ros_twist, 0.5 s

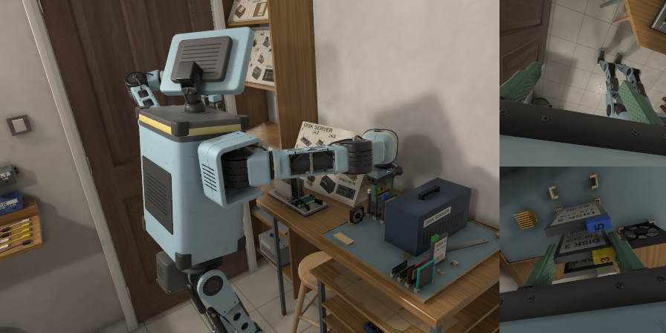R 582 -312 100, 0 0 -100, -100 8 0, 70. L 312 410 348, 0 0 -100, 0 -100 0, 110. Base. Camera -476 -1079 791, 50 78 -39, 81 -57 -12

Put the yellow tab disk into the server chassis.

right_twist: {linear: {x: 0.001, y: -0.001, z: 0.071}, angular: {x: -0.01, y: 0.01, z: 0.00}}
right_gripper: {position: 0.060}
left_twist: {linear: {x: 0.000, y: 0.000, z: 0.000}, angular: {x: 0.00, y: 0.00, z: 0.00}}
left_gripper: {position: 0.110}
cmd_vel: {linear: {x: 0.000, y: 0.000}, angular: {z: 0.000}}
